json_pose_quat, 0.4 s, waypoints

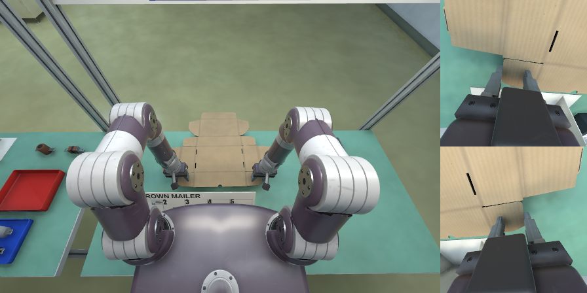R 340 -185 57, 2 10 -99, 1 -99 -10, 44. L 340 186 57, 1 -10 -100, 2 -100 10, 46. Base. Head 0 58. Camera 10 0 880, 53 0 -85, 0 -100 0
{"right": {"position": [0.340, -0.185, 0.057], "rotation": [0.051, -0.999, -0.007, -0.010], "gripper": 0.044}, "left": {"position": [0.340, 0.186, 0.057], "rotation": [0.049, 0.999, 0.008, 0.003], "gripper": 0.046}, "base": [0.000, 0.000, 0.000], "head": [0.001, 1.013]}

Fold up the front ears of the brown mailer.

{"right": {"position": [0.341, -0.185, 0.053], "rotation": [0.052, -0.999, -0.007, -0.011], "gripper": 0.036}, "left": {"position": [0.342, 0.186, 0.053], "rotation": [0.052, 0.999, 0.008, 0.002]}, "head": [0.001, 1.011]}
